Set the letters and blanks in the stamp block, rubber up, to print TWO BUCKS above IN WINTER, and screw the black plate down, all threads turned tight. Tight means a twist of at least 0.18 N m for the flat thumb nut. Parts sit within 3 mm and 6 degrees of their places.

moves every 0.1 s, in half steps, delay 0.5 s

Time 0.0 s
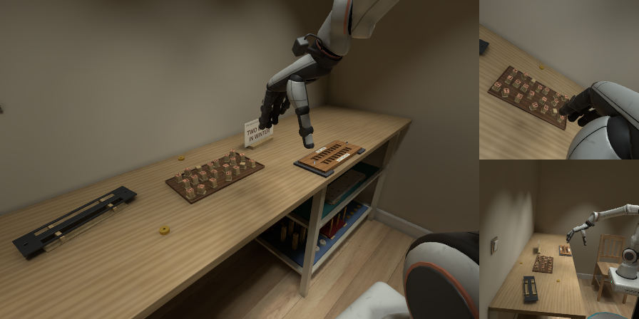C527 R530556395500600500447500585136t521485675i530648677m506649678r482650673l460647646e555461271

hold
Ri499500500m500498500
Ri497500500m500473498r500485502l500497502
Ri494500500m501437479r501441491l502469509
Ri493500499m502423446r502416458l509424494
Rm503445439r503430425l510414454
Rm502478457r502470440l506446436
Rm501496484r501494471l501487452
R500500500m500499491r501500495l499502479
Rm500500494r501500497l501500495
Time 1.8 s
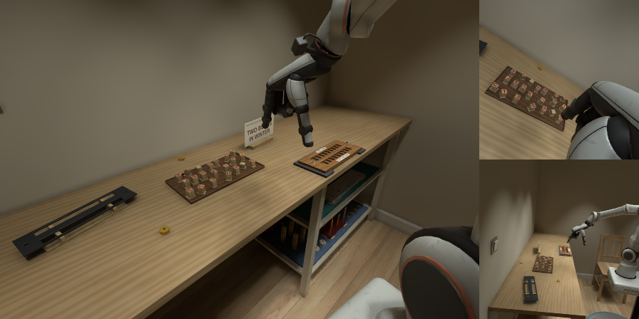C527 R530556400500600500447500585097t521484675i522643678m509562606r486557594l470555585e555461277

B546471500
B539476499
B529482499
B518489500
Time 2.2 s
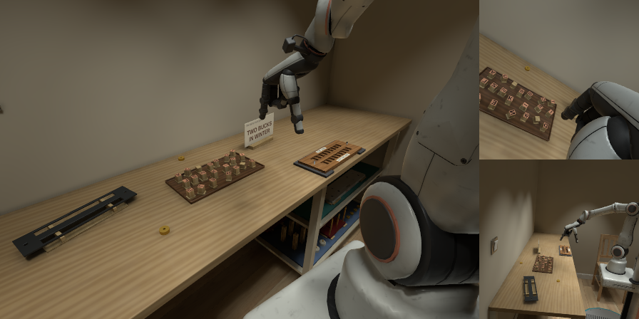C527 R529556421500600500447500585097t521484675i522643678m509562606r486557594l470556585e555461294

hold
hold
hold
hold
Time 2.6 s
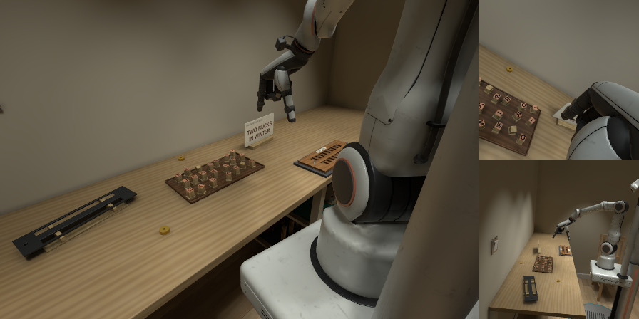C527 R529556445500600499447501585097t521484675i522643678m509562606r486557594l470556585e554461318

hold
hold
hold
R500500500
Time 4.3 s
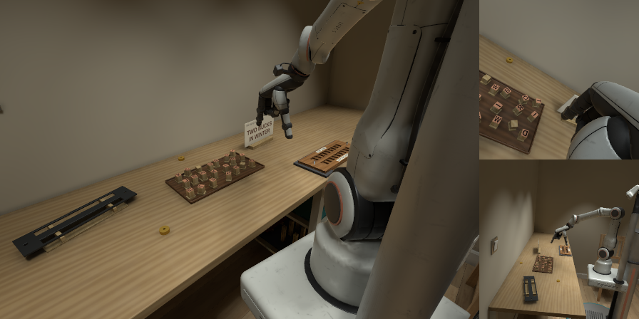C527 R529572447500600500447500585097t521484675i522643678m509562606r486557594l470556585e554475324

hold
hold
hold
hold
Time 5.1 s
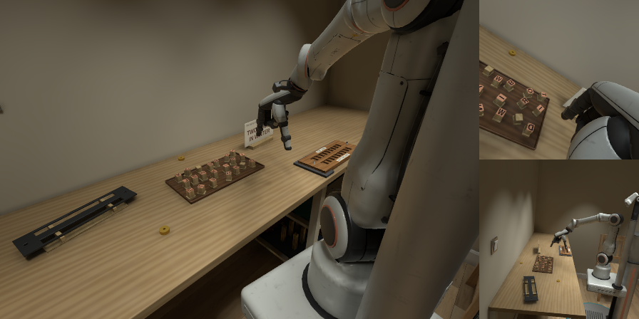C527 R529582447500600500447500585097t521484675i522643678m509562606r486557594l470556585e554487324

R460512475500516500500t500513501i500489500
R460512473500516500500t500513500i500488500
R458514472500516500500t500512500i500489500
R458514474500516500500t500510500i500489500
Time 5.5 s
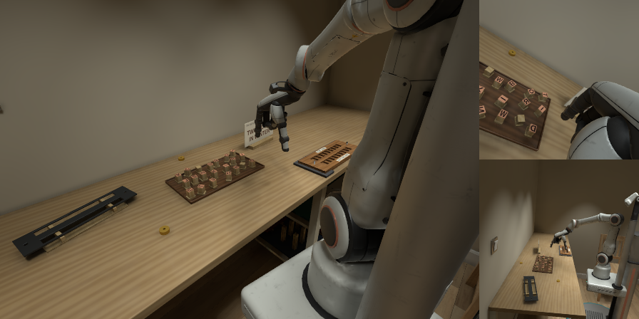C527 R526583446500600499450500587087t522491676i522637678m509562606r486557594l470556585e555487321

R458512474500516500500t500511500i500489500
R456512474500516500500t500510500i500488500
R456512474500518500500t500509500i500488500
R458512474499518502500t500510500i500488500
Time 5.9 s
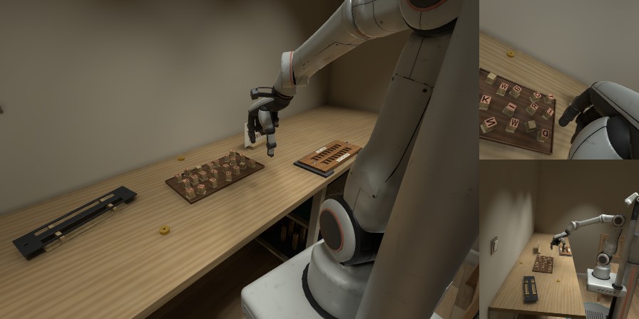C527 R518585441500600499460501592065t522506677i522623678m509562606r486557594l470556585e557488317

R458512474501516503500t499510500i499495500
R458512474500516500500t500510500i499495500
R458512474500516500500t500502499i500495499m500500499l500500499
R457514476499518502500t501511498i501483497m500500496r500500497l500500497
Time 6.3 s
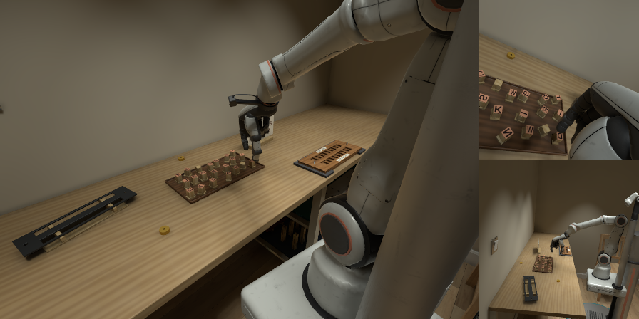C527 R508588435501600499472501596045t522519677i522609678m509562606r486557594l470556585e560488315

R458514474499518502500t500503500i500499500m500500501r500499500l500500499
R458512474499516502500t500508499i500494499m500500499r500500499
R456512474500516500500t500498501i499508501m500500502r500500501l500500502
R457512476498516499500
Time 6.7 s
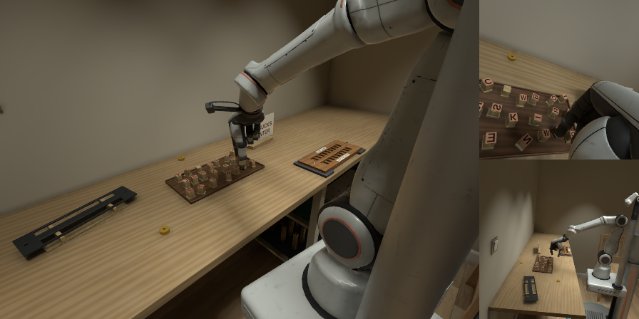C527 R499591429501600500484500599029t521531677i521601678m509562606r486557594l470556585e563488317

R458510474497516501500t500497501r500500501
R458506474499516502500
R458504474499516502500
R458508474498516499500
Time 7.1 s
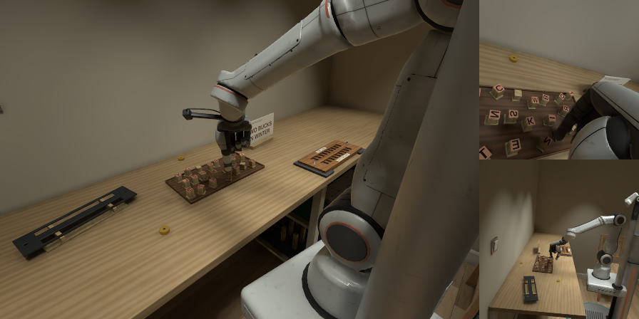C527 R489594423500600500498500600018t522537676i522593677m509562604r486557593l470556584e562488322

R460514475498514499500
R463518476497514501500
R474516483497510501500
R484510491500506500500
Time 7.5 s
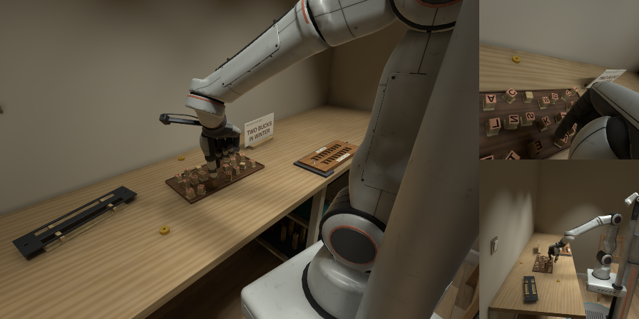C527 R479596417500600500512500599024t522535677i522598678m509562605r486557594l469556585e556487330

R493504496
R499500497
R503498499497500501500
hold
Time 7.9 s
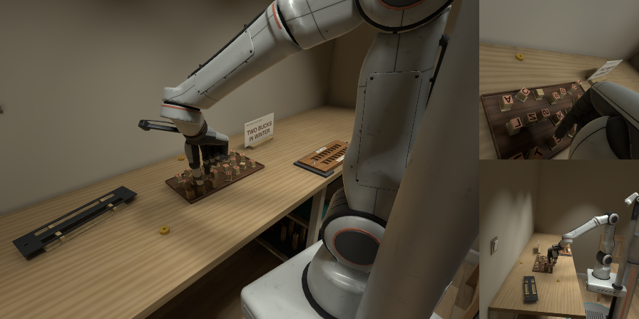C527 R470599412500600500523500597024t522535677i522598678m509562605r486557594l469556585e548487334

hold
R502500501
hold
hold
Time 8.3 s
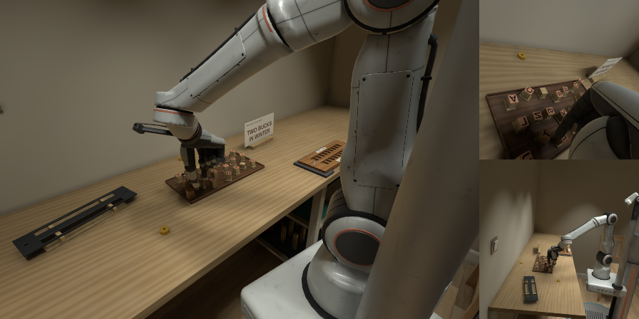C527 R469600412501600500524500597024t522535677i522598678m509562605r486557594l469556585e547487335

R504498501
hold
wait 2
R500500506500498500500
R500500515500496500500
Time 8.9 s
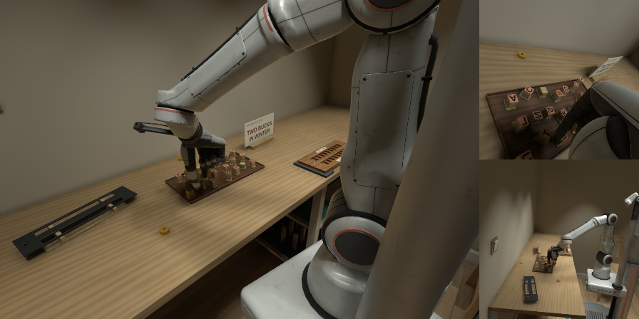C527 R470600412500600499524501597024t522535677i522598678m509562605r486557594l469556585e547487335

R499500525500492500500
R498498533502490501500
R499498531501492503500
R500498521499494502500
hold
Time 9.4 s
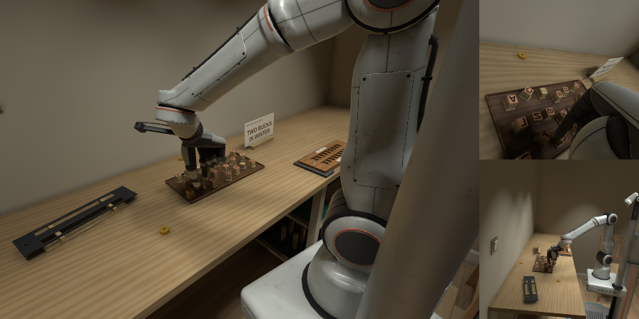C527 R470600413500600499523501597024t522535677i522598678m509562605r486557594l469556585e547487335

hold
hold
hold
hold
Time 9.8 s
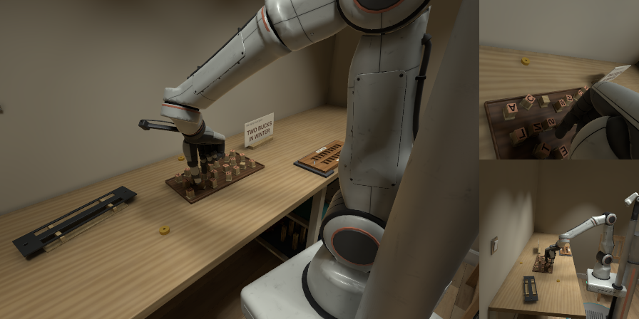C527 R469600419500600499517501599024t522535677i522598678m509562605r486557594l469556585e546487336

R501498498
hold
hold
hold
R497506501500502500500t500507500i500495500
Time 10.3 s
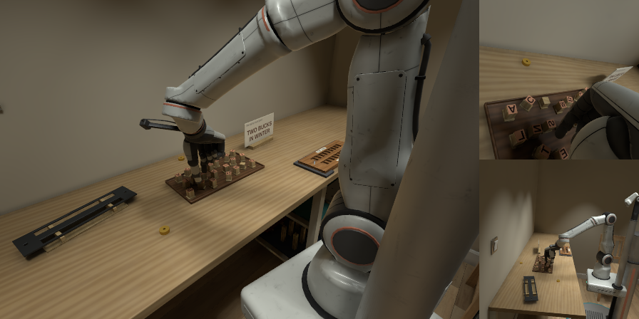C527 R469600419500600499516501599024t522535677i522598678m509562605r486557594l469556585e546487336

R495514503t500513500i500490500
R496520501500502500500t500513500i501489500
R497520501t500506500i501489500
R500518500t501507498i501492498m500500499r500500499l501500499
R502518501t500501500i500499500m500500501r500501500l501500500
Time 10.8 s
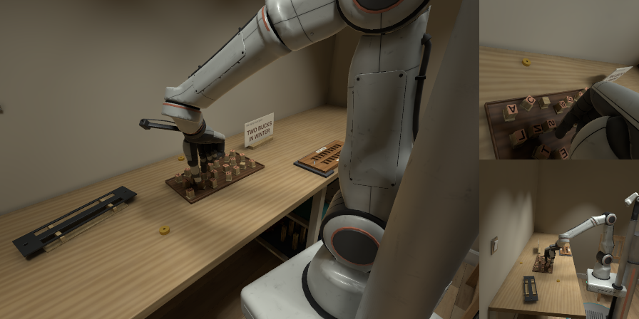C527 R469600419500600499516501599024t522535677i522598678m509562605r486557594l469556585e546487336

R502514501t500502499i500498499m500500501r500501500
R502510501t500503499i500496499m500500498r500500498l500500499
Rt500505498i500493498m500500496r500500497l500500497
Rt500506498i501493498m500500496r500500496l500500496
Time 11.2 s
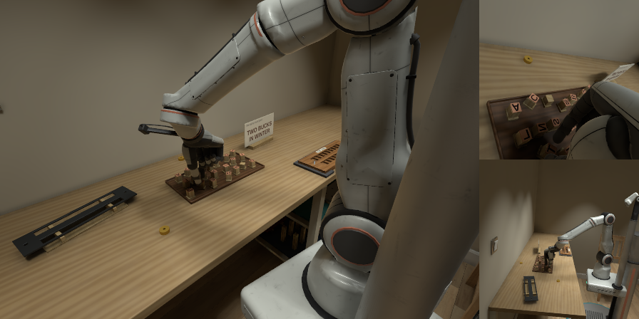C527 R467605420500600499517501598005t522547677i523585678m509562605r486557594l469556585e542488339

Rt500508498i501493498m500500496r500501497l500501497
Rt501509498i501492498m500500496r500501497l501501497
R503488499t501510498
R506474500t501511497i502490497m500500498r500500498
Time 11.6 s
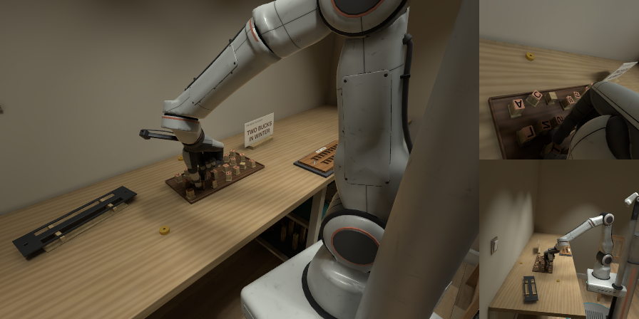C527 R467607420500600499517501598003t522548676i523584677m509562605r486558593l470556584e541488339

R521458507500504500500t501512497i502489497m500500498r499501498l500500499
R541450515500508500500t501513496i502487496m500500498l500500498
R566454523500510500500t501514496i502486496m500500497r500501498l500501498
R587462529500514500500t501515495i502485495m500500497r500501497l500501498
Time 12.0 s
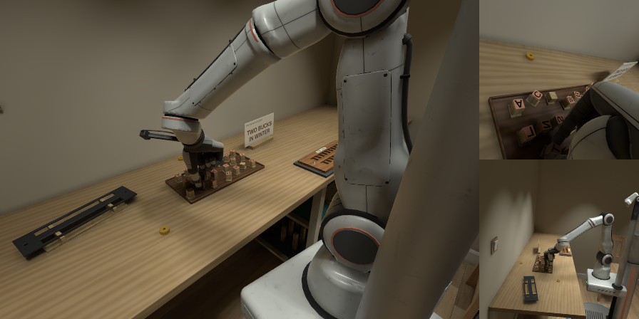C527 R467607420500600499517501598003t522549676i522583677m509562600r486558589l470557580e541488339

R597478532501514498500t501516495i502484495m500500497r500501497l500501498
R600492535501516498500t502517494i503484494m500501496r500501497l500501497
R596500534501516498500t502516495m500501496r500501497
R597502532501516498500t501515496i502486495m500501496r500501497l501501498
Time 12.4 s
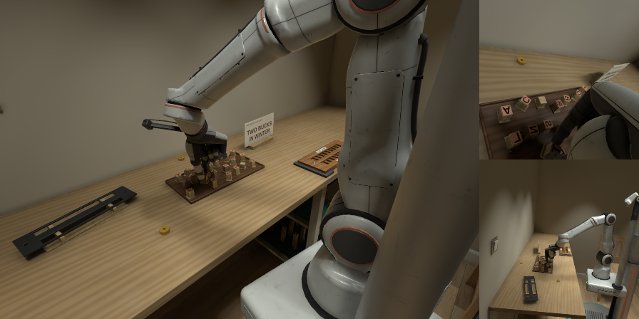C527 R474598422499600499521501598002t522549676i523583678m509562597r486559586l469557578e549487335

R599500533503516497500t501514496l501501498
R598500535503516497500t502515495r499501498
R596500534503516497500t502515496m500500499l500500499
R597500532501516496500
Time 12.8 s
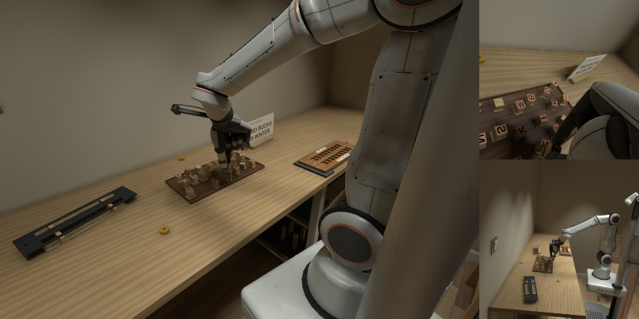C527 R492594428499600499530501595002t521549676i523583678m509563594r486560583l469558575e555487330

R597500532501516498500t502514496i502487496
R596500534503516499500
R596500534503516497500t502513496i502488496
R596498534503516497500t501512496i502489496
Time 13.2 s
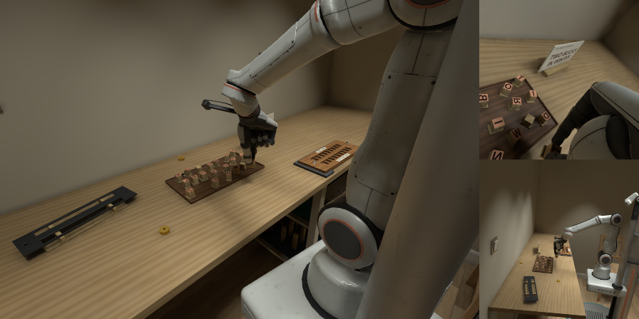C527 R515594436499600500543501590003t521549676i522583678m509564590r486561580l469560572e558487325

R598498535501516496500t501511497
R596500534501516496500i501490497
R598500535503516497500t502513496i502488496
R595500532503516497500t502514496i502487496
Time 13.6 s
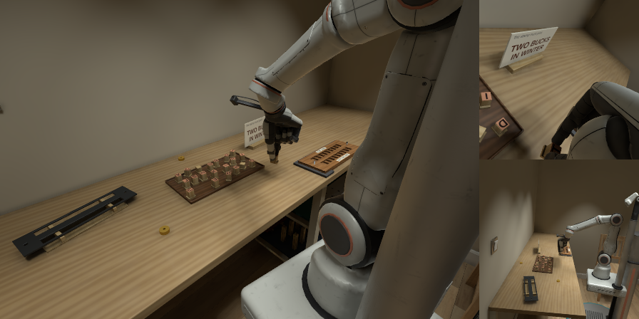C527 R536595443499600500553501585003t522549676i522583678m509564589r485561580l469559572e556487325

R596500534501516496500
R598500535501516496500
R594502534503516497500
R587506529503516497500
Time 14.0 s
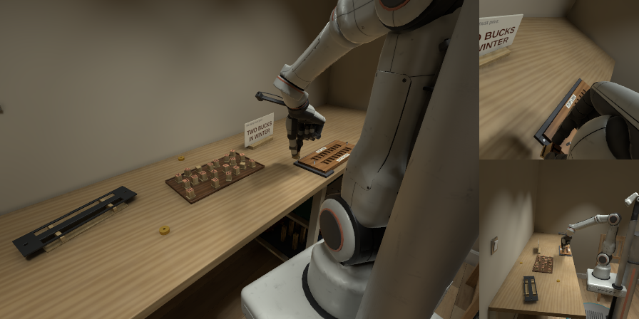C527 R558594451499600500562501578003t522549676i522583678m509564589r485561580l469559572e554487329

R564508522503512497500
R540508514t501512496i502488496
R517504507501504496500
hold
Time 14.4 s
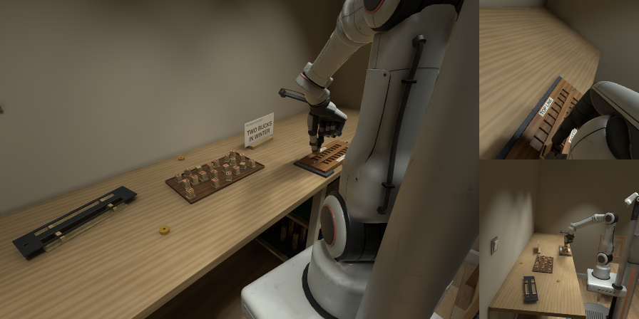C527 R576595457499600500570501571003t522549676i523583678m509564589r485561580l469559572e554487336

R500498500501500498500
Rt502514496i502486495
Rt502515496i502485495
R500500500
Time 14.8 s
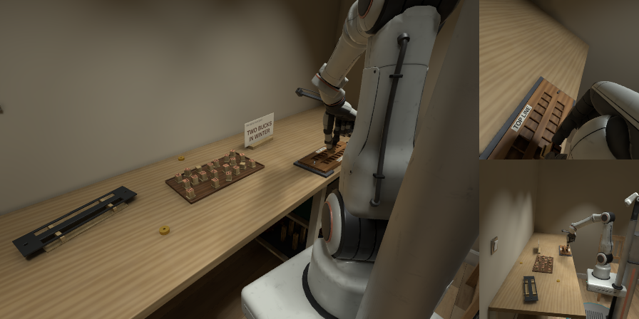C527 R591596462500600501576500566003t522549676i523583678m509564589r485561580l469559572e556488343

hold
R498500499
hold
Rt501513496i502487496
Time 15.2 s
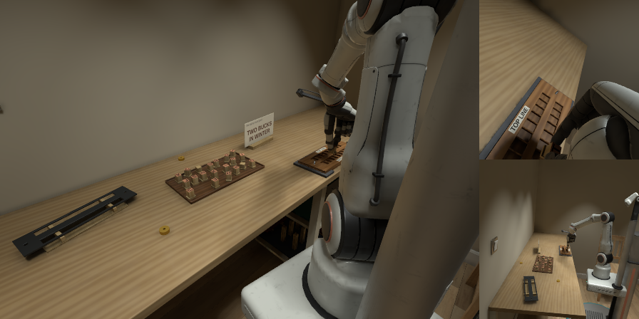C527 R591596463501600501576499565003t522549676i523583678m509564589r485561580l469559572e556488344

hold
Rt501512496
Ri502488496
R500506500t502511497
R501520503
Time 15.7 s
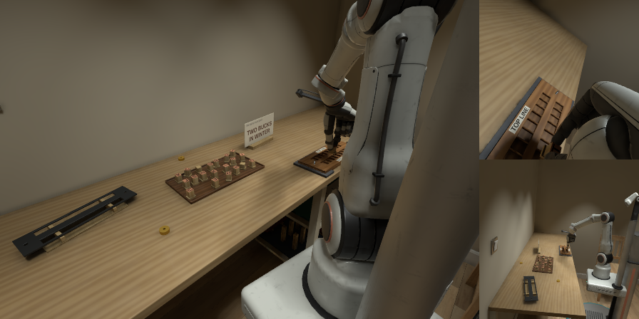C527 R591596463501600501576499565003t522549676i522583678m509564589r485561580l469559572e556488344

R501530503501500498500t502513497i502487496
R500530500t501514496
R501524498
R500518500t501512496i502488496
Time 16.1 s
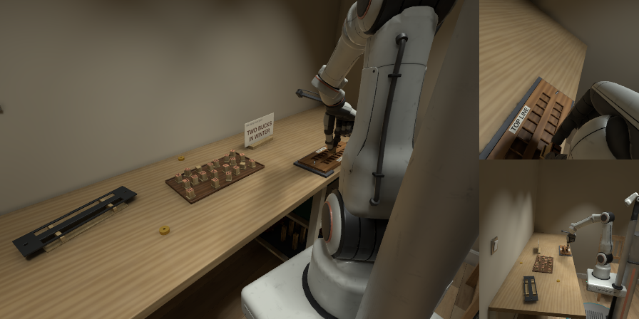C527 R591597463501600501576499565003t522549676i523583678m509564589r485561580l469559572e556488344

R500514500t501511497
R501512498t501510497i501490497
R501506498
hold
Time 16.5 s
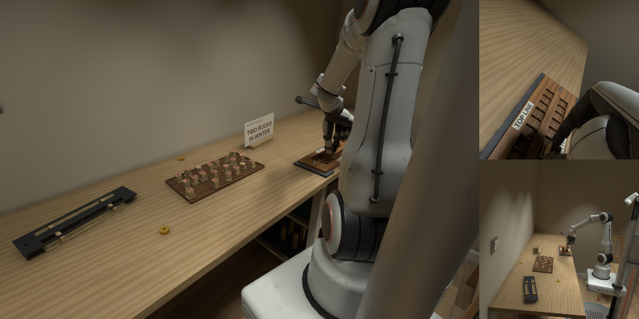C527 R591603463501600501576498565003t522549676i523583678m509564589r485561580l469559572e556488347

hold
R501502498t501505499i501495499
R501500498t500500501i500499500
Rt500499500i500501500
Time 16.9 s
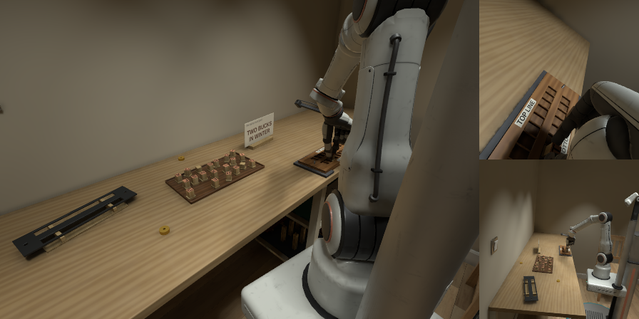C527 R591605463501600502576498565003t522549676i522583678m509564589r485561580l469559572e556489349

Rt500499500i500502500
Rt500498499
Rt500497500i499503500
Rt500497500
R498496499i499503500m500500503r500499502l500499502
R498484499m500501506r500499505l501497507
R494470498502502501500t500499500i500502500m500499506r500498505l501498505
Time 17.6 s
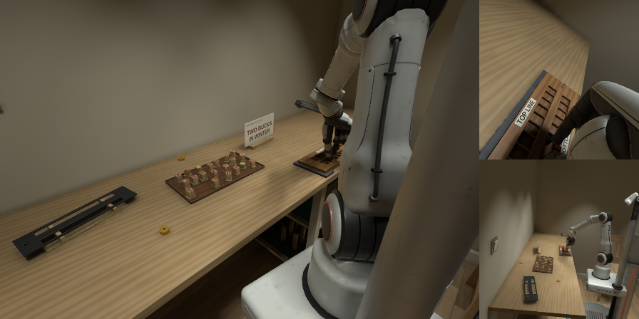C527 R592606463501600502576498565007t521547677i523585678m509564589r485561580l469559572e557489349

R480462492502508501500t500493500i500507500m499498510r500498509l502497505
R459460483500516500500t500491500i500509500m499499506l502498504
R432468475500524500500t500492500m499501505r500501505l501498504
R411480468499532502500m500500503r500500503
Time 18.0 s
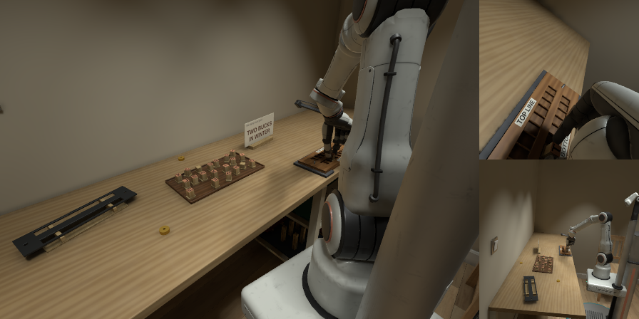C527 R591604463501600502576498565011t521544677i522589678m510564592r485560582l469558575e556489348

R401490463497536501500m500500503l500500502
R401498463497536501500r500499502
R400502465497536503500m500500502r500499502l501501502
R399502462497536503500m500499502
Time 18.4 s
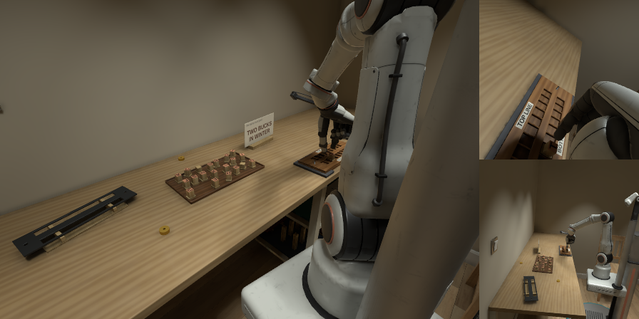C527 R583597460502600503583497556023t521536677i522597678m509563601r486558591l470555581e554488343

R399502462497536503500
R401502463497536503500
R402502463496536505500
R401502463496538505500
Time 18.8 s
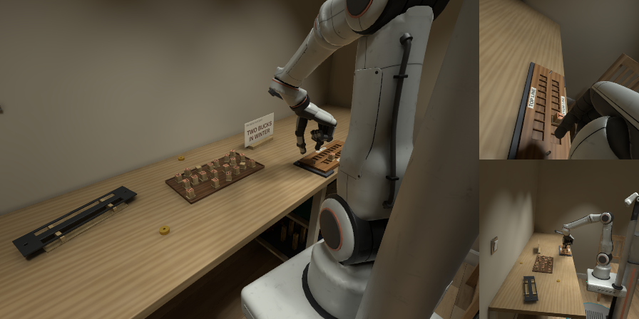C527 R562595452502600503595497531025t521534677i522599678m509563604r486557593l470555584e551488344

R402502463497536503500
R399502462497536503500
R402502463496536505500
R401502463496538505500
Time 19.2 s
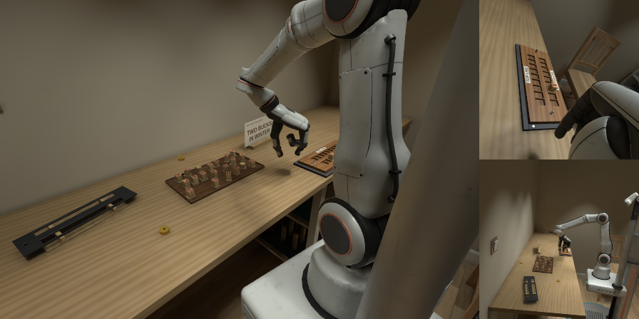C527 R542595445502600503600497507025t521534677i522599678m509562605r486557594l470555584e547489349

R401500463497538503500
R403502461499536504500
R403506461499536504500
R403512461497536503500
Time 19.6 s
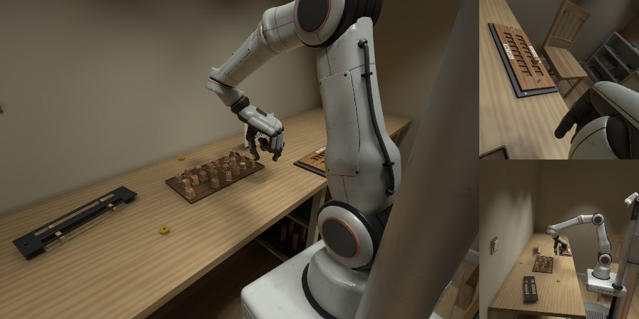C527 R521595437502600502598498479025t521534677i522599678m509562605r486557594l470555584e538492356

R404518464497536503500
R414522467498532506500
R435518473498524506500
R459510483499516504500
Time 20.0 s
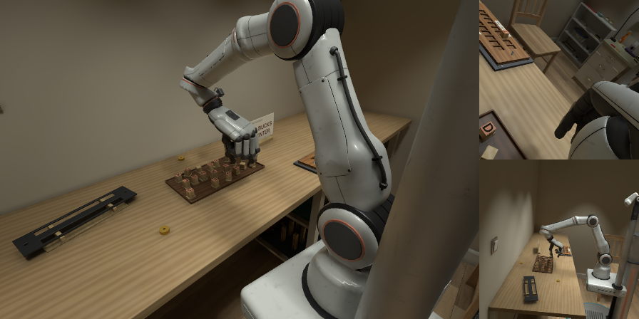C527 R499596429502600501588499452025t521534677i522599678m509562605r486557594l470555584e529497363

R481504492
hold
hold
hold
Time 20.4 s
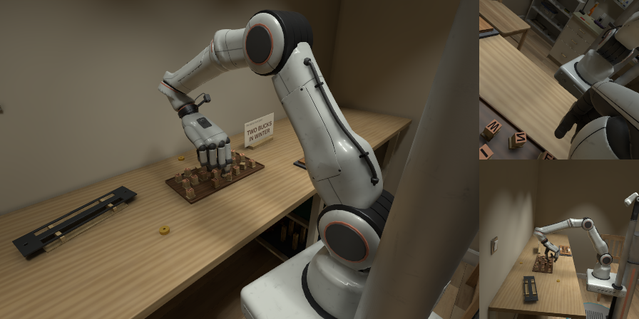C527 R479600422501600500573499432025t521534677i522599678m509562605r486557594l470555584e519503369

hold
hold
hold
R504498499500502500500
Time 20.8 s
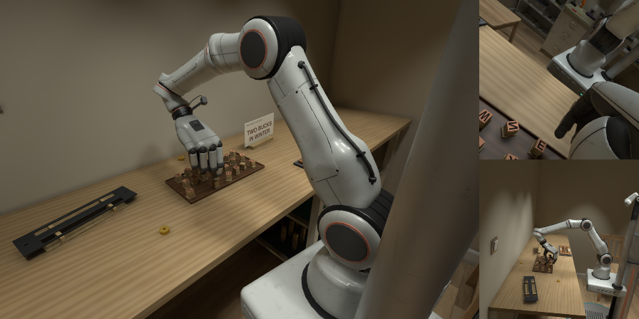C527 R475601420501600500570499428025t521534677i522599678m509562605r486557594l470555584e516505370

hold
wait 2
R501484498
R503470499
R504460499
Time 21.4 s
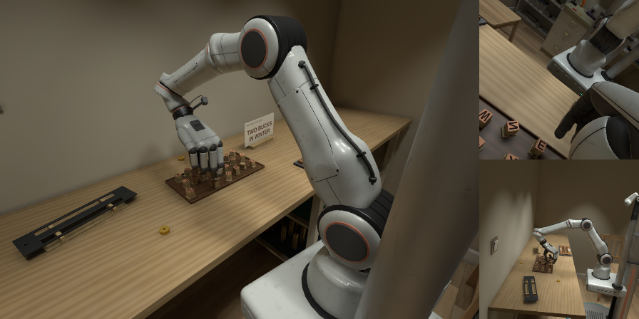C527 R476601421500600499569499428025t521534677i522599678m509562605r486557594l470555584e517505370

R508466502502502501500
R511500504502506501500
R514538502500506500500
R511540504498504499500
